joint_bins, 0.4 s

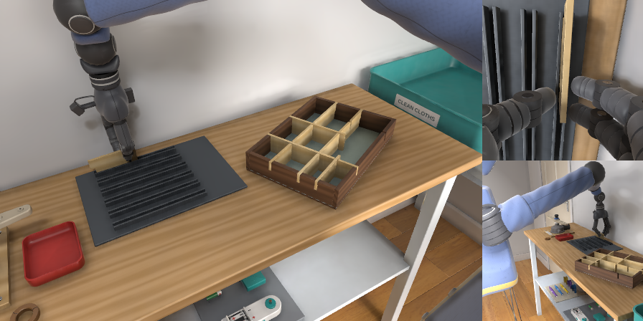R joints 109 -6 -115 67 -71 25 164, 870 202 908, 5 0 -100, 100 0 5, 13, tips 0 -18 176, 15 18 178, -15 17 178. Torso joints 585. Base. Camera 76 289 1425, 71 -36 -61, -48 -88 -4

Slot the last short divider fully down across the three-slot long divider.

128 128 128 128 128 128 128 7 128 131 128 128 124 128 128 124 128 128 128 128 128
